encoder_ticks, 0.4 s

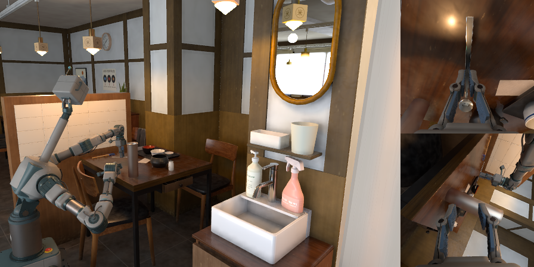R joints 68 61 -9 132 96 -57 66, 529 -172 124, 51 80 -30, -17 44 88, 43. L joints 141 -17 104 40 76 101 100, 743 234 80, 4 -9 -100, 85 52 -1, 7. Torso joints 44. Base. Camera -193 -1904 728, 62 76 -20, 78 -63 1
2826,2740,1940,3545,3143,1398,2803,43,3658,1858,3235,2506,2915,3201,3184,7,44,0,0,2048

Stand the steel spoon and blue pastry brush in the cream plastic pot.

3069,2523,1705,3503,2898,1327,3001,43,3716,1834,3260,2548,2965,3231,3314,0,43,0,0,2048
